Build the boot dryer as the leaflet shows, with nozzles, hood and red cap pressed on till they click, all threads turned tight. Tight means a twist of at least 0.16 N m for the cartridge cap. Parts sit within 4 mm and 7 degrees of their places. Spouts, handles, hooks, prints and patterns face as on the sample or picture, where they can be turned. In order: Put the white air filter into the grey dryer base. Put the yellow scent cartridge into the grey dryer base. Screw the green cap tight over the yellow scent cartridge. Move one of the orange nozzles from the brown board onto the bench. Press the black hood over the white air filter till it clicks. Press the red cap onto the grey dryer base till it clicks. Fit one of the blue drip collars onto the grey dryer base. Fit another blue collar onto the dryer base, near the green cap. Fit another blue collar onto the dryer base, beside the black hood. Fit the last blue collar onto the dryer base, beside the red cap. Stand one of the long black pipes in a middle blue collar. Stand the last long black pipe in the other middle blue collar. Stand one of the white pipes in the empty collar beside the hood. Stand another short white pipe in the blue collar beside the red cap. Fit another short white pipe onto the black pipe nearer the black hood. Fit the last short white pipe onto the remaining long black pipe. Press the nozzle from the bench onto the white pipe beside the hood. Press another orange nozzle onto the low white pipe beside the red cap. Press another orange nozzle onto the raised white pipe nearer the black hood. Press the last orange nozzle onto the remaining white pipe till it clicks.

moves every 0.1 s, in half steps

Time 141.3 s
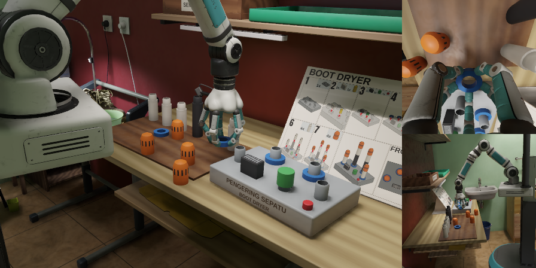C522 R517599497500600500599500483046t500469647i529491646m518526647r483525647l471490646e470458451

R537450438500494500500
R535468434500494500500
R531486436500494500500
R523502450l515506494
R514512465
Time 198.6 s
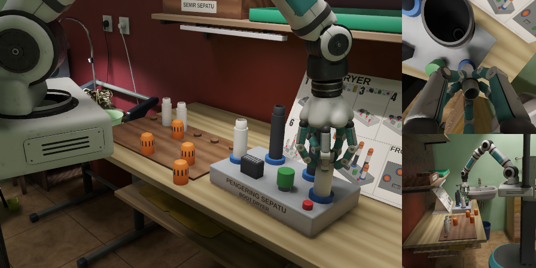C522 R567587433511599500532496405034t500478646i522494646m515522646r484522646l477493646e485457420

Rr500500499l500499500
Rt500499500m500500499r500500499l500500499
Ri500500499m500501500r500501500l499500500
Rt500497499i502499499m501502499r499502500l497499499
R498496499t500491500i508497500m504506500r496506501l493498500
R498480499t500490500i509496500m505507500r495508500l492497500
R497460498i507497501m504505501r497505501l495498501
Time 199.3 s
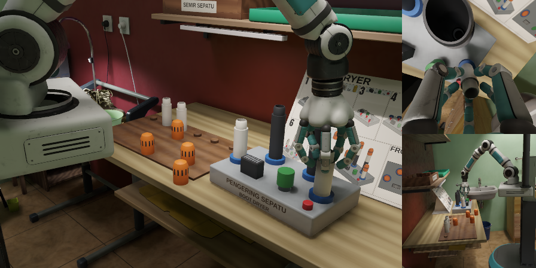C522 R567585433511599500532496405049t500469646i529491646m519527646r480527646l471491646e484457420

R488440503500498497500m501501501r499501501
R478430516r501499500
R459438542500498497500m499498500r501498499
R442456561500498497500r501499500
R432470574501498498500r500499500
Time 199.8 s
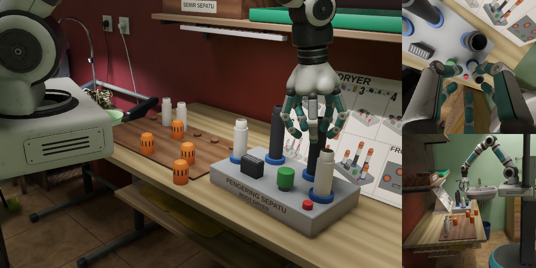C522 R561572439513599500533495406052t500467646i532490647m520528647r480528646l468490647e472448421

R430480580502496497500
R430490580
R430494580501498498500
R433500582503496500500
R434504585504496498500
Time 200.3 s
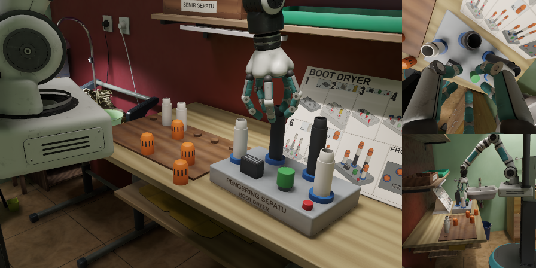C522 R541568463516599501536495407052t500467646i532490647m520527647r480527647l468490647e460443426

R435510584503496500500
R439514584503496500500
R443518587503496500500
R443518587503496500500
R444516588501496498500
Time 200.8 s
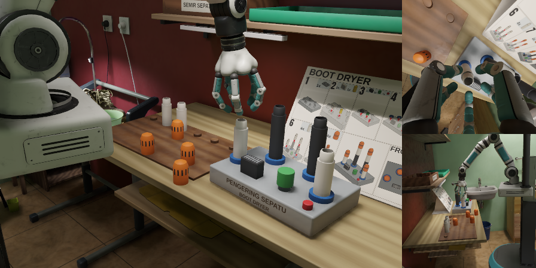C522 R526572484517599503539496408052t500467646i532490647m520527647r480527647l468490647e456443435

R444514588500494500500
R446512589502494501500
R446510589503496500500
R444508588503496500500
R443508590502494501500
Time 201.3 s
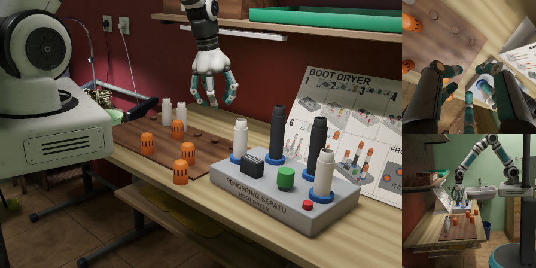C522 R510576511518598504543496410052t500467646i532490647m520527647r480527647l468490647e454447446

R443508590502494501500
R446508589503496500500
R444508588503496500500
R444508588503494500500
R444508588
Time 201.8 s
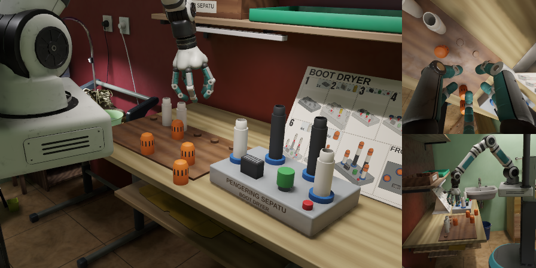C522 R496579534517598505546496412052t500467646i532490647m520527647r480527647l468490647e450454460

R444506588502496501500
R443508590502494501500
R443510590501494498500
R444512588501494498500
R445512586
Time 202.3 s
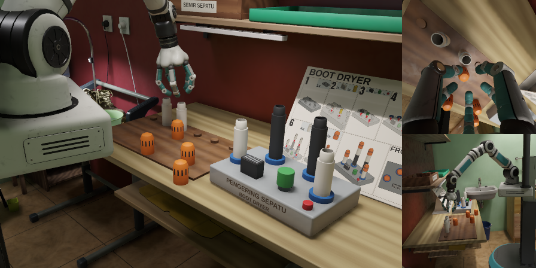C522 R480582561518598506551496414052t500467646i532490647m520527647r480527647l468490647e445465474

R448520583502496501500
R451526576502494501500
R464528555500494503500
R478524533
R489514514
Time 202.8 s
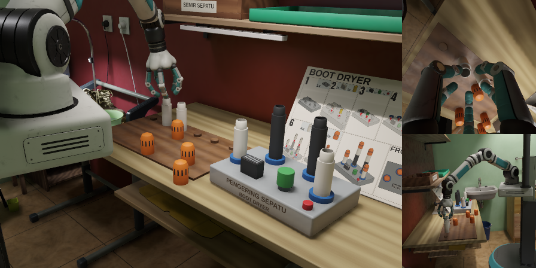C522 R469589578516598506554496416052t500467646i532490647m520527647r480527647l468490647e442479485

R496502502500500500500
hold
hold
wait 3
R501496496
hold
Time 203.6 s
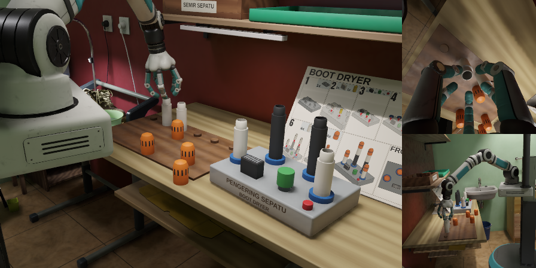C522 R468589579516599506554496416052t500467646i532490647m520527647r480527647l468490647e441480486

hold
hold
R496512502
R495528506499498502500
R496542505498498503500
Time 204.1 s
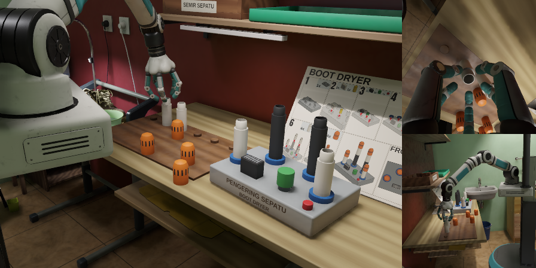C522 R468593580516599506555496416052t500467646i532490647m520527647r480527647l468490647e442483487

R499544502498500503500
R500538500498500503500
R500528497
R501512496
R500502497500500500500
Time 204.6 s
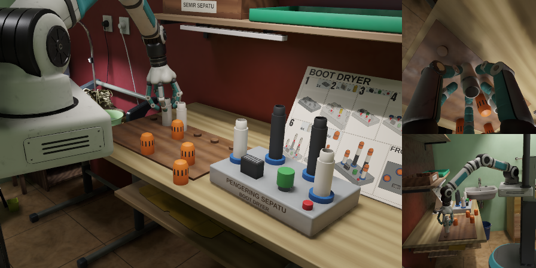C522 R468602580513599504555496417052t500467646i532490647m520527647r480527647l468490647e443489490

hold
hold
R500498497t500501500i498501500m499499500r501499500l502500500
Rt500504500i495502500m497496500r503496500l505501500
R500498497r503496500
Rt500504501i495501500m497496500r503496500l505502500
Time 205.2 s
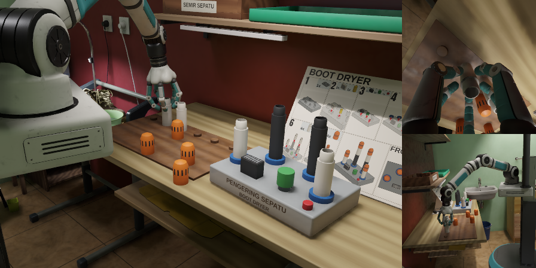C522 R468602580513599503555495417045t500470646i529491647m518524647r482525647l472491647e443490490

Rt500504501i495501500m497496500r503496500l505502500
Rt500504500i495502500m497496500r503496500l505502500
Rt500506500i495502500m497496500r503496500l505502500
R500496497t500506500i495502500m497496500r503496500l501500500
R500486497t500501499i498501499m499499499r501499499l502501499
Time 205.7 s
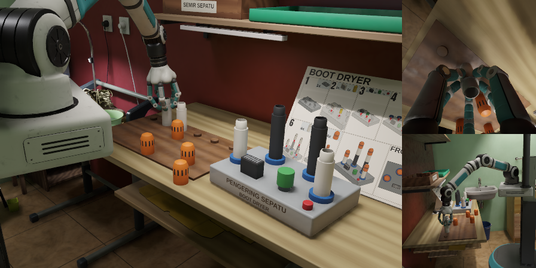C522 R468602580513599503555495417034t500476647i524492648m515521648r485520647l476492647e443490490

R500478497t500505497i490503495m494492495r506492495l510503495
R500480497t500511494i483505491m490485491r511486491l518506491
Rt500515492i478507487m487481488r514482488l522507487
Rl521507488
Rm487483489r513483489
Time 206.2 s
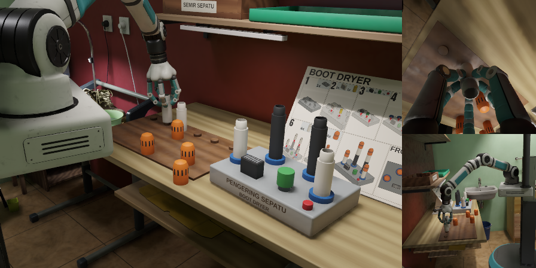C522 R468599580513599503555495417031t500477646i522492646m515519646r486519646l478493646e443488489

R499496494i480507488
R498486483500498500500
R500474467
R504458445499496502500
R511448426498494503500
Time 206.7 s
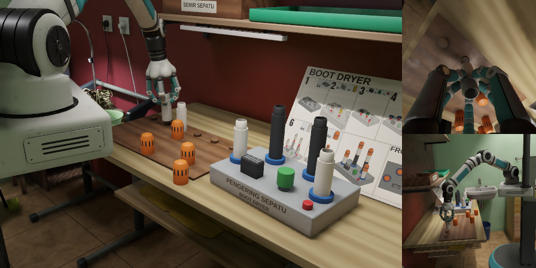C522 R468595574513599503556495418031t500477646i522493646m514519646r486519646l478493646e443480485

R521444416498492503500
R531448411498494503500
R543452412498494503500
R552454417497494500500i480507489m486483489
R560458420498494499500
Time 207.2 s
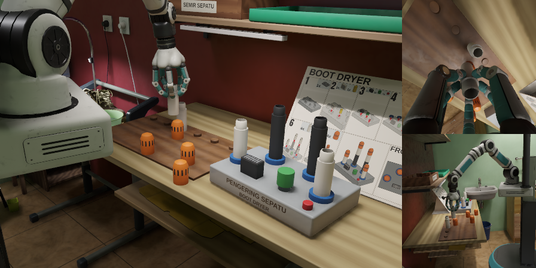C522 R478581552511599503562496421031t500477646i522493646m514519646r486519646l478493646e446461470

R565458424500494500500
R566458425499494502500
R568460426497494500500
R568462426498494499500
R568460426500494500500
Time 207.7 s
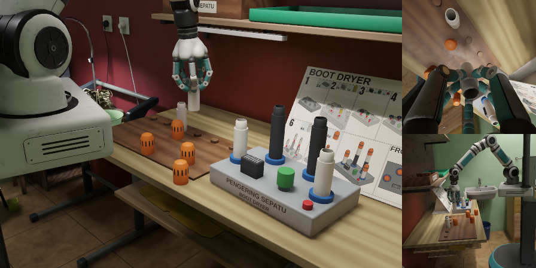C522 R496571532510599503566496425031t500477646i522493646m514519646r486519646l478493646e451451455

R569460427500494500500
R569460427498494499500
R569462427498494499500
R569462427500494500500
R569462427501494498500
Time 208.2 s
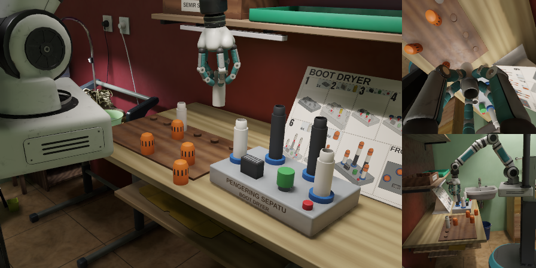C522 R513562515510599504570496429031t500477646i522493646m514519646r486519646l478493646e454446443

R569462427500494497500
R569462427498494499500
R572462427500494500500
R572464427500494500500
R571468425498494499500
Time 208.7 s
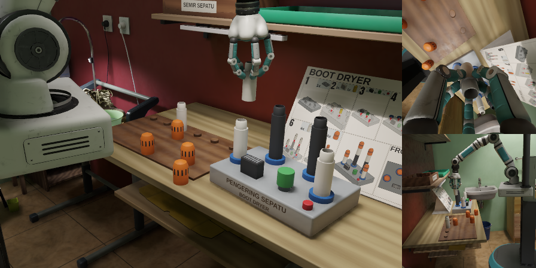C522 R534552494510599505574496433031t500477646i522493646m514519646r486519646l478493646e457443434

R568472429498494499500
R565480434498494499500
R550494447
R533506462500498500500
R516508482m486483488r514483488
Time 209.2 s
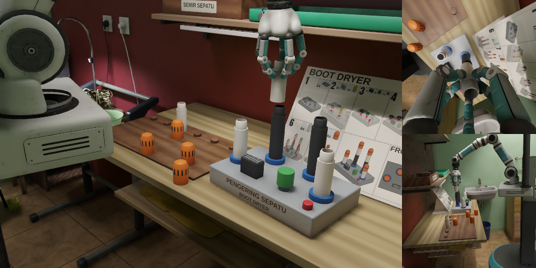C522 R549549479510599505577496437031t500477646i522493646m514519646r486519646l478493646e462445430

R505502494
R498498499500500497500
hold
hold
R500508497499500502500
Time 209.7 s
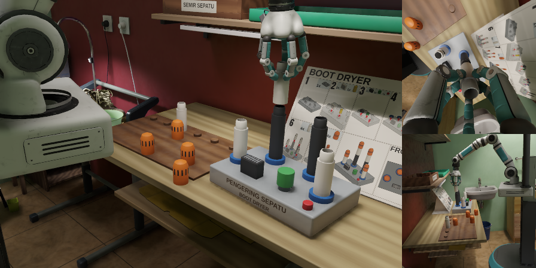C522 R550549479511599505577495437031t500477646i522493646m514519646r486519646l478493646e463445430

R500518497
R500526497
R500528497
R500528497
R497528498
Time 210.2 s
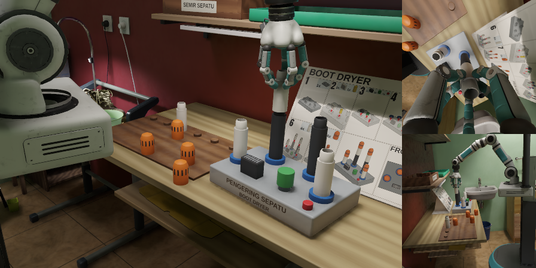C522 R550555479510599504577495437031t500477646i522493646m514519646r486519646l478493646e465446431

R497520498
hold
hold
hold
R500500497t500507497i490504495m492491495r508491495l511504495
R500498497t500500499i499500500m500499500r500499500l501500500
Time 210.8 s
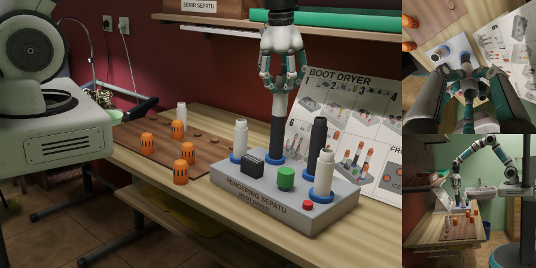C522 R550557479510599504577495437032t500477646i523493646m514520646r485519646l477493646e466447432

Rt500499500i501500500m500501500r500501500l499500500
hold
Rt500500499i500500499m500500499r500500499l500500499
Rt500499500i501500500m500500499r500500499l499500500
Rt500495500i505498500m503504500r497504500l495498500
R497496498t500491501i509497500m505507500r495507500l491497500
R497480498t500493501i507498500l493498500
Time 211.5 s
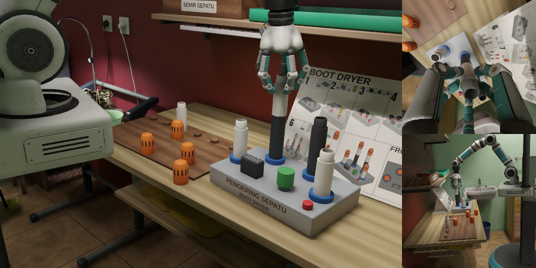C522 R550557479510599504577495437047t500468646i530490646m518526646r481525646l470490646e466447432

R497460498500498500500m502503500r498504500
R493442502500496500500
R484438511499494502500
R468456533498492499500
R451480556498492499500
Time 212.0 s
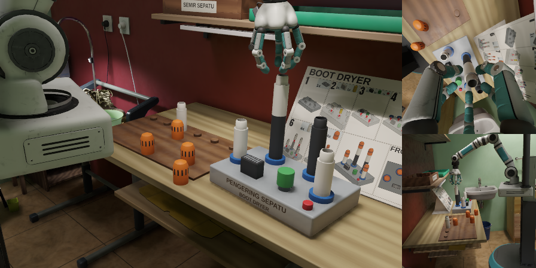C522 R545545484510599504581494441051t500467647i532490647m520527646r480528646l468490647e460444430

R440506570500492500500
R435522576503490500500
R434532578503490500500
R437536578503490500500
R438538576503490500500
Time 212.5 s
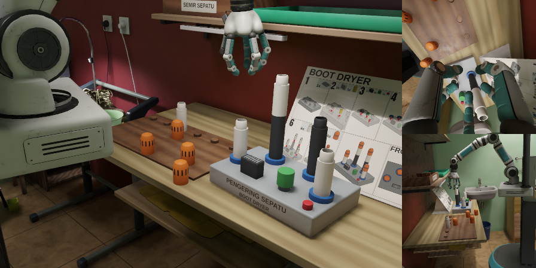C522 R528552505510599505585494448051t500467647i532490647m520527646r480528646l468490647e456444437

R438540576503490500500
R438540576503492500500
R438540576503492500500
R438538576503490500500
R437538575503490500500
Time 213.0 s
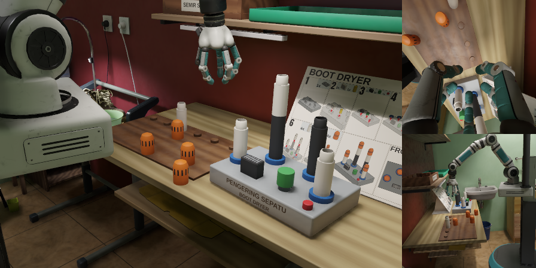C522 R513562524510599507589494455051t500467647i532490647m520527646r480528646l468490647e455448448

R438538576504490498500
R438538576504490498500
R437538578503492500500
R440538577503492500500
R440540577503490500500
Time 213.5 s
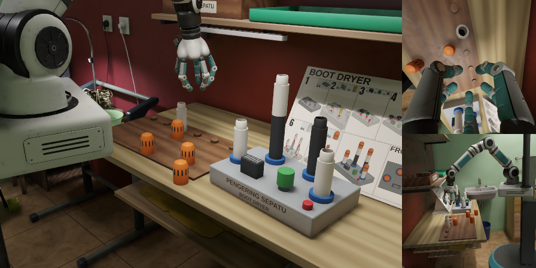C522 R495574548511599510593494463051t500467647i532490647m520527646r480528646l468490647e452456462

R441542576503490500500
R447548570503490500500
R454552561503492500500
R468548543503494500500
R479538524
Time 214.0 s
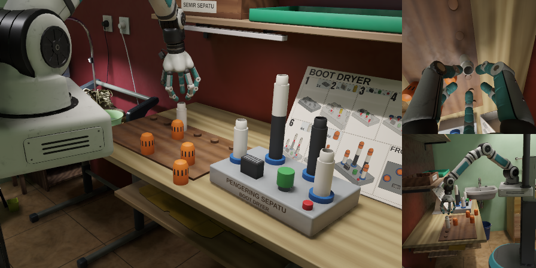C522 R483587564511599512595493470051t500467647i532490647m520527646r480528646l468490647e449468475

R491520508500498500500
hold
hold
R500496497
R498500499
R499512502
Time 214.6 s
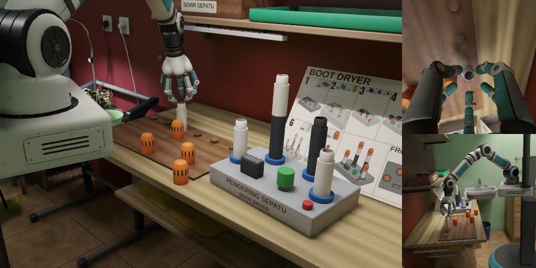C522 R482589565510599511595493470051t500467647i532490647m520527646r480528646l468490647e449470477

R498528503500498500500
R499540504
R502544501
R501538498499498502500
R501526498
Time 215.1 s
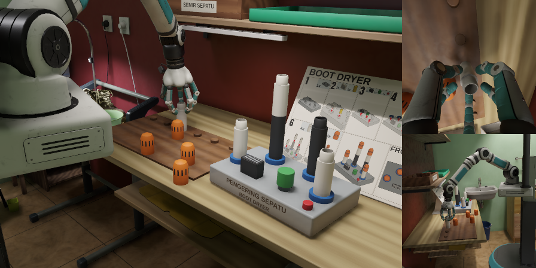C522 R483600566510599511596494472051t500467647i532490647m520527646r480528646l468490647e451477481

R500512497
R500502497
hold
hold
R500500497t500504500i497501500m498498500r502498500l503501500
Rt500505500i495501500m498496500r502496500l505501500
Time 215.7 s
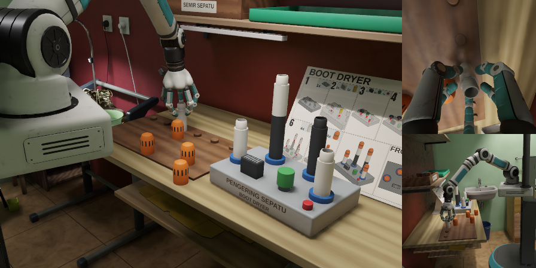C522 R483602566510599511596494472050t500468647i532490647m519527646r480527646l468490647e451478482

Rt500505500m498496500r502496500l505501500
Rt500505500i495501500m498496500r502496500l505501500
Rt500505500i495502500m497496500r503496500l505502500
Rt500505500i495502500l505502500
Rt500505500i495502500m497496500r503496500l505502500
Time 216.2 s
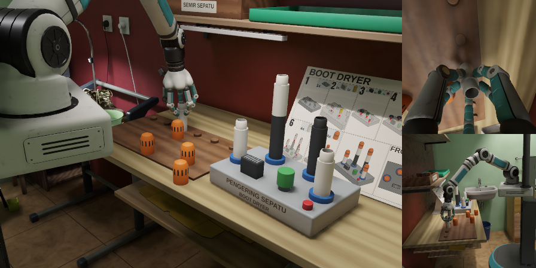C522 R483602566510599511596494472036t500476647i524492647m516521647r484522647l476492647e451478482

Rt500501500i495502500m499500500r503496500l505502500
R500486497t500504498i496501498m497496498r503496498l505501498
R500478497t500509495i488504493m492489494r507490494l512504493
R500480497t500515492i481506489m488483489r512484489l519506488
Rt500515492i480506488m487483488r513483488l521507488
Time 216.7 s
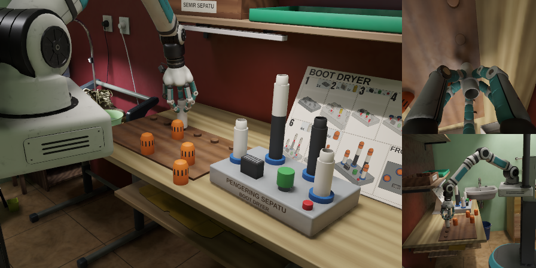C522 R483599566510599511596494472032t500478646i522493646m515520646r486520646l478493646e451476481

Ri481506489m487483489r512483489l520507489
R498498499
Rm488484490
hold
R504492491
